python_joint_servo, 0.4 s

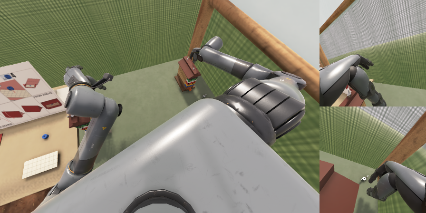R joints -15 67 -2 94 49 -42 44, 486 -585 66, 5 15 -99, 85 -52 -3, 5, tips 17 31 124, 25 61 125, 6 44 75, -13 40 67. L joints 16 21 -49 131 -30 -88 79, 507 39 282, 52 -22 -82, -82 -38 -42, 96, tips 17 13 122, 29 -106 123, 6 -107 125, -18 -107 121. Torso joints 710. Base. Camera 100 -34 642, 35 -24 -91, -57 -83 0
right.servo_j([-0.259, 1.171, -0.040, 1.644, 0.857, -0.739, 0.772])
right.gripper.move(0.005)
right.move_thumb(0.017, 0.031, 0.124)
right.move_index(0.025, 0.061, 0.125)
right.move_middle(0.006, 0.044, 0.075)
right.move_ring(-0.013, 0.040, 0.067)
left.servo_j([0.280, 0.366, -0.853, 2.286, -0.527, -1.542, 1.387])
left.gripper.move(0.096)
left.move_thumb(0.017, 0.013, 0.122)
left.move_index(0.029, -0.106, 0.123)
left.move_middle(0.006, -0.107, 0.125)
left.move_ring(-0.018, -0.107, 0.121)
torso.move(0.710)
base.move(0.000, 0.000, 0.000)

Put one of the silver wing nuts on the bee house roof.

right.servo_j([0.022, 1.227, -0.232, 1.401, 1.261, -0.678, 0.067])
right.move_middle(0.006, 0.044, 0.076)
right.move_ring(-0.013, 0.040, 0.068)
left.servo_j([0.279, 0.367, -0.852, 2.287, -0.526, -1.542, 1.387])
